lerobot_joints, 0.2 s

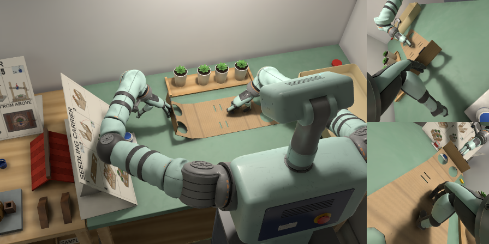R joints 50 24 -40 64 100 -81 -39, 523 -65 0, 0 0 -100, 1 100 0, 23, tips 14 15 90, 13 65 90, 5 37 62. L joints 57 56 -51 75 124 -90 -42, 523 275 86, 0 20 -98, 2 98 20, 81, tips 13 17 100, 18 -96 101, 4 -96 102. Torso joints 270. Base. Camera -426 414 1363, 57 -15 -81, -24 -97 1
{"right_j1.pos": 50.3, "right_j2.pos": 23.7, "right_j3.pos": -39.6, "right_j4.pos": 64.2, "right_j5.pos": 100.4, "right_j6.pos": -81.1, "right_j7.pos": -38.9, "right_grip.pos": 29, "right_thumb_x.pos": 13.6, "right_thumb_y.pos": 14.9, "right_thumb_z.pos": 90.3, "right_index_x.pos": 13.5, "right_index_y.pos": 64.5, "right_index_z.pos": 90.3, "right_middle_x.pos": 5.0, "right_middle_y.pos": 36.8, "right_middle_z.pos": 62.2, "left_j1.pos": 57.3, "left_j2.pos": 56.1, "left_j3.pos": -51.4, "left_j4.pos": 75.0, "left_j5.pos": 124.4, "left_j6.pos": -89.5, "left_j7.pos": -42.1, "left_grip.pos": 100, "left_thumb_x.pos": 12.8, "left_thumb_y.pos": 16.7, "left_thumb_z.pos": 99.7, "left_index_x.pos": 17.9, "left_index_y.pos": -95.9, "left_index_z.pos": 100.9, "left_middle_x.pos": 3.6, "left_middle_y.pos": -95.6, "left_middle_z.pos": 102.2, "t1.pos": 269.8, "forward.pos": 0.0, "left.pos": 0.0, "turn_left.pos": 0.0}

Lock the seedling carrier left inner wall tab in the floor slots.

{"right_j1.pos": 50.3, "right_j2.pos": 23.4, "right_j3.pos": -39.7, "right_j4.pos": 63.3, "right_j5.pos": 100.1, "right_j6.pos": -80.8, "right_j7.pos": -39.5, "right_grip.pos": 28, "right_thumb_x.pos": 13.4, "right_thumb_y.pos": 14.7, "right_thumb_z.pos": 90.9, "right_index_x.pos": 13.5, "right_index_y.pos": 63.5, "right_index_z.pos": 92.3, "right_middle_x.pos": 5.0, "right_middle_y.pos": 36.8, "right_middle_z.pos": 62.2, "left_j1.pos": 57.4, "left_j2.pos": 55.4, "left_j3.pos": -49.3, "left_j4.pos": 76.1, "left_j5.pos": 128.6, "left_j6.pos": -89.0, "left_j7.pos": -41.7, "left_grip.pos": 100, "left_thumb_x.pos": 12.7, "left_thumb_y.pos": 17.0, "left_thumb_z.pos": 99.5, "left_index_x.pos": 17.8, "left_index_y.pos": -94.9, "left_index_z.pos": 100.0, "left_middle_x.pos": 3.1, "left_middle_y.pos": -96.4, "left_middle_z.pos": 101.5, "t1.pos": 269.4, "forward.pos": 0.1, "left.pos": 0.0, "turn_left.pos": 0.0}
